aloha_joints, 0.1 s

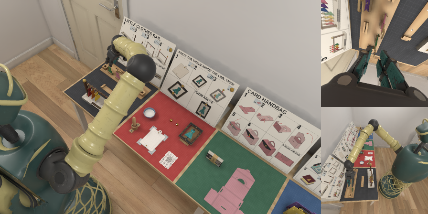R joints 128 12 44 93 -30 -38 140, 782 115 136, 7 42 -91, -99 16 0, 24. Torso joints 529. Base. Camera -83 -691 1310, 51 26 -82, 50 -86 4
[2.233, 0.211, 0.765, 1.631, -0.518, -0.662, 2.449, 0.21, 0.529, 0.000, 0.000, 0.000]

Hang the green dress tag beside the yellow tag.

[2.216, 0.210, 0.763, 1.634, -0.531, -0.646, 2.453, 0.21, 0.530, 0.000, 0.000, 0.000]
